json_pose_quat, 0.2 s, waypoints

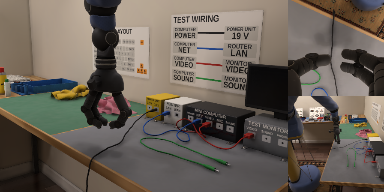R 553 -422 71, 1 0 -100, 4 100 0, 20, tips 0 -22 159, 15 20 160, -15 20 160. Base. Camera -179 -905 345, 88 43 -20, 44 -90 1
{"arm": {"position": [0.553, -0.422, 0.071], "rotation": [0.004, 0.018, 1.000, 0.001], "gripper": 0.020, "thumb": [0.000, -0.022, 0.159], "index": [0.015, 0.020, 0.160], "middle": [-0.015, 0.020, 0.160]}, "base": [0.000, 0.000, 0.000]}

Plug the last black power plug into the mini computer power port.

{"arm": {"position": [0.512, -0.427, 0.065], "rotation": [0.001, 0.001, 1.000, 0.001]}}
